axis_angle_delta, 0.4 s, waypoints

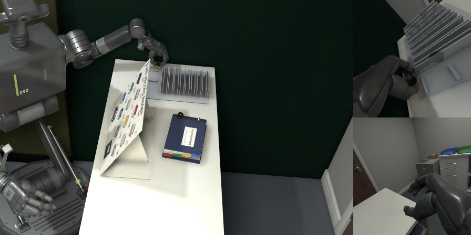R 587 -207 202, 46 71 -53, 89 -35 29, 35, tips 15 22 124, 24 72 125, 7 72 125, -10 40 66, -21 39 60. L 35 651 38, -5 3 -100, -59 -81 0, 16, tips 16 -32 124, 24 -63 125, 7 -63 125, -10 -41 59, -21 -41 54. Base. Camera 1427 -524 1383, -53 51 -68, 63 77 9

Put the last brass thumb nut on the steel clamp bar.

right position: 0.0 0.0 0.0; rotation: 0.27 0.86 -0.44 0.1; gripper: 3.5; thumb: 0.0 0.0 0.0; index: 0.0 0.0 0.0; middle: 0.0 0.0 0.0; ring: 0.0 0.0 -0.1; little: 0.0 0.0 0.0
left position: -0.1 -0.8 4.3; rotation: -0.39 0.90 -0.18 0.1; gripper: 0.1; thumb: 0.0 -1.5 -0.5; index: -0.1 0.7 -0.2; middle: -0.1 1.0 -0.4; ring: 0.0 -0.1 -0.3; little: 0.0 -0.1 -0.2
base: 0.0 0.0 0.0
